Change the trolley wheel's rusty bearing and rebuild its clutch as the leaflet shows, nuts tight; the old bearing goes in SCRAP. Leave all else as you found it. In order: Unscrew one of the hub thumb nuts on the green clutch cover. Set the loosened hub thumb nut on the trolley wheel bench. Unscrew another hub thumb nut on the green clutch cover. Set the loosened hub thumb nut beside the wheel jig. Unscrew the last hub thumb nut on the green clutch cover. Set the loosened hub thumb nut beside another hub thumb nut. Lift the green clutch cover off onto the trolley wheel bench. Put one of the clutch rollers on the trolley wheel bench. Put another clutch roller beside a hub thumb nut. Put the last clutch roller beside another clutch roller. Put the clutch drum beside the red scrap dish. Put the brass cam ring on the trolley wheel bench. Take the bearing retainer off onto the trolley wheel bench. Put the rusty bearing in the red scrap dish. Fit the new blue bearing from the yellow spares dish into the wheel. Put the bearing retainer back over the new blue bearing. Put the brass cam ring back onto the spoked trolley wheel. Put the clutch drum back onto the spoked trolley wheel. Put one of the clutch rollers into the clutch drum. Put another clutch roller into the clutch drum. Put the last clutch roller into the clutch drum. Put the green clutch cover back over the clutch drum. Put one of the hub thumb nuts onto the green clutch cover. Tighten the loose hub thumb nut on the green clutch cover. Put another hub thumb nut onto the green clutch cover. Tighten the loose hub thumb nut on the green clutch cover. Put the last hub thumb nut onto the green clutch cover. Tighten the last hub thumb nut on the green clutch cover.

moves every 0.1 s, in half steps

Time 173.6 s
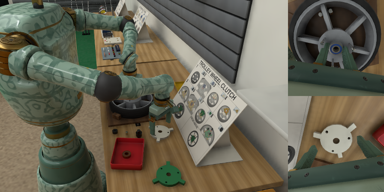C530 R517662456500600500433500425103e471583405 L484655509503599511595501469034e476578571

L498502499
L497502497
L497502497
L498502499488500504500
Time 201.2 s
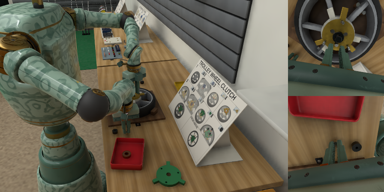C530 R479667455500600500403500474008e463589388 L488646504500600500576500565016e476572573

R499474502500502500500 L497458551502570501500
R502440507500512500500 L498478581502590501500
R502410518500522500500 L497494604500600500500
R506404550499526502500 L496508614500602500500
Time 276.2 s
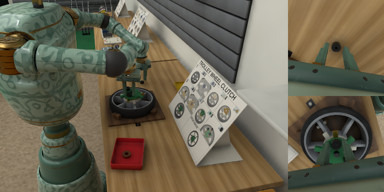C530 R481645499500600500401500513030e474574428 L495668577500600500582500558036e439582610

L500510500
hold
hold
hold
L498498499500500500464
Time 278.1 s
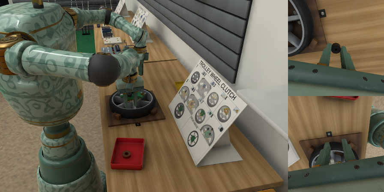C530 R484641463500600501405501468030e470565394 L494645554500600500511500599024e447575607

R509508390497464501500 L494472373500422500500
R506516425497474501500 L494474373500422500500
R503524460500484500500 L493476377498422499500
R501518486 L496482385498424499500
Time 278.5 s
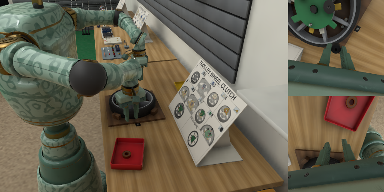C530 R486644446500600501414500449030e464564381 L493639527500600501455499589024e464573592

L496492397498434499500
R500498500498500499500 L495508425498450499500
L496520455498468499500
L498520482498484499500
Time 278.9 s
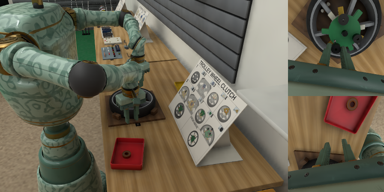C530 R486645445500600500414500448030e464564381 L492641510500600501425499566024e473572578

L500514496
hold
R498500499
hold
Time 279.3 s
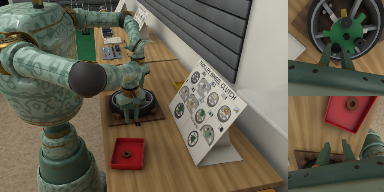C530 R486645445500600500414500448030e464564381 L492642510500600500423500564024e474573578

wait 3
L498502499
L498506499
L498510499
L500512500
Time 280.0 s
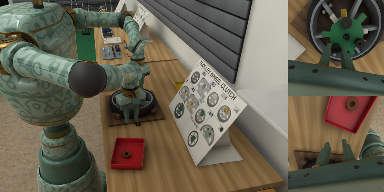C530 R486645445500600500414500449030e463565381 L492644510500600500423500564024e474574578

L500512500
L500512500
L497508501
hold
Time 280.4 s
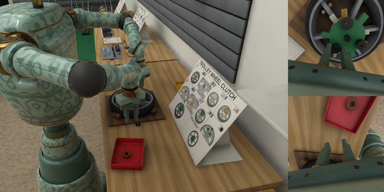C530 R486645445500600500414500449030e463564381 L492646510500600501423500564024e474575577

hold
L500504500500546500500
L500504500500590500500
L500504500500608500500
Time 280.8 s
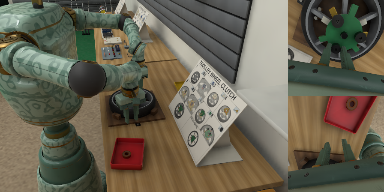C530 R486645445500600500414500449030e463565381 L492646510500600500456500590024e473576578

L500504500500610500500
L500504500500610500500
L500504500500610500500
L500504500500610500500
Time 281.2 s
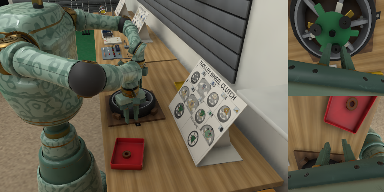C530 R486645445500600500414500449030e463565381 L492646510500600500535500594024e472579578

L500504500500610500500
L501504498500610500500
L499504497501610498500
L499504497501610498500
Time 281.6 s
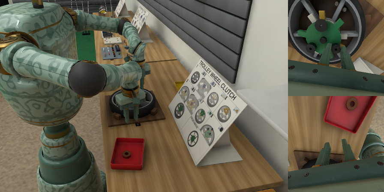C530 R486645445500600500414500449030e463565381 L492646510500600500592500539024e471582578

L499502497501612498500e494524498
L499502497501612498500
L499502497501610498500
L499502497501610498500
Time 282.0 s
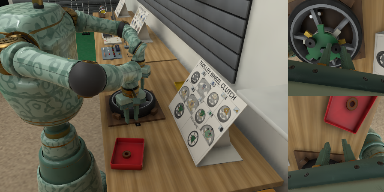C530 R486645445500600500414500449030e464565381 L493646510500600500592500460024e470586578

L499502497501612498500
L499502497500612500500
L499502497500610500500
L499502497500610500500
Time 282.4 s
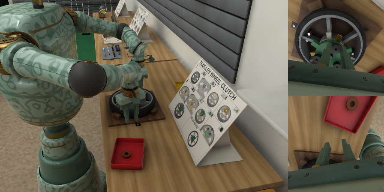C530 R486645445500600500414500449030e464565381 L493646510500600500534500406024e470589578

L498502499500612500500e491526496
L498502499501610498500
L498502499501610498500
L498502499500610500500
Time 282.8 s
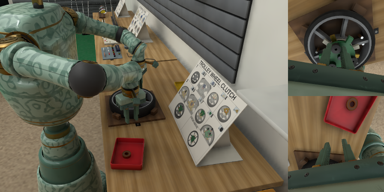C530 R486645445500600500414500449030e463565381 L493646510500600500455500411024e468594578

L498502499500610500500
L498502499501610498500
L498502499503612499500
L498502499503610499500e492524493
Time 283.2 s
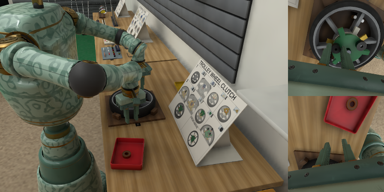C530 R486645445500600500414500449030e463565381 L492646510500600500404500472024e467597577

L500502500501602498510
L500502500500566500506
hold
hold
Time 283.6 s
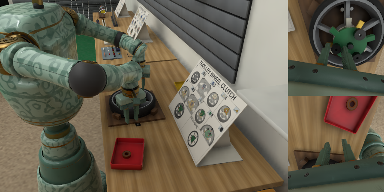C530 R486645445500600500414500449030e464565381 L493647510499600500401499510030e466600576

L498498499501494498500
L498498499500454500500
L500500500498412499500
L499500502498392499500
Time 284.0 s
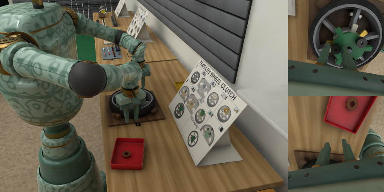C530 R486645445500600500414500449030e464565381 L492647510500600500403500477030e466598576

L499498502500388500500
L500498500500388500500e506484502
L498498499499388502500
L498498499499388502500
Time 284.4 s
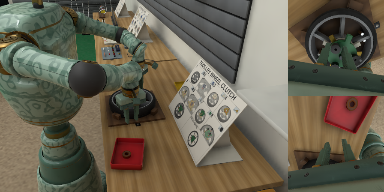C530 R486645445500600500414500449030e463564381 L492646510500600500461500408030e468594577

L498500499500388500500
L500500500500388500500
L499498502498388499500e503488503
L499498502500388500500
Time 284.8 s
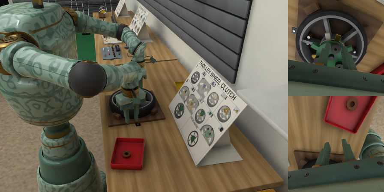C530 R486645445500600500414500449030e463564381 L492646510500600500542500409030e469590578

L498500499499388502500
L498498499500390500500
L498498499500388500500
L500498500500388500500
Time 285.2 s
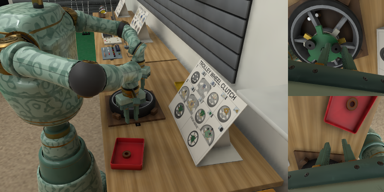C530 R486645445500600500414500449030e463564381 L492646510500600500596500471030e470586578

L500498500497388501500
L498500499497388501500e502492501
L497500501500388500500
L497500501500388500500
